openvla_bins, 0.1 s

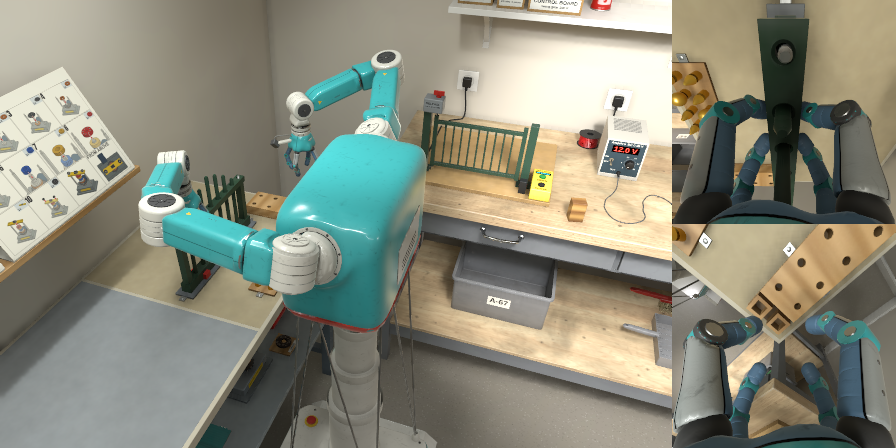R -108 -181 1826, 0 80 60, 35 -56 75, 55, tips 0 -34 123, 34 0 123, 0 34 123, -35 0 123. L -404 9 1596, 6 76 65, -91 31 -28, 33, tips 0 23 122, 23 0 122, 0 -24 122, -23 0 122. Base. Camera 1132, -1 -81 -59

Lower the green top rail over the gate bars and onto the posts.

128 128 128 128 128 128 111 128 128 128 128 128 128 128 128 128 128 128 128 128 128 128 128 128 128 38 128 139 134 143 128 139 128 112 142 112 128 142 128 128 128
